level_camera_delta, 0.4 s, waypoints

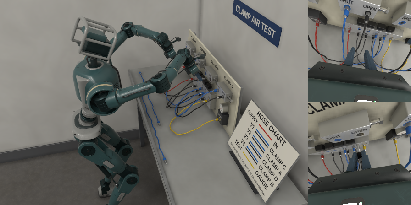R 241 964 1610, 50 86 12, 23 0 -97, 14. L 122 943 1780, 49 87 12, 22 1 -98, 28. Base. Camera 1228, -2 58 82, 100 4 0

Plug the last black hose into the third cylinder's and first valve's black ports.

R521498493500500500487 L500500500 B500500500
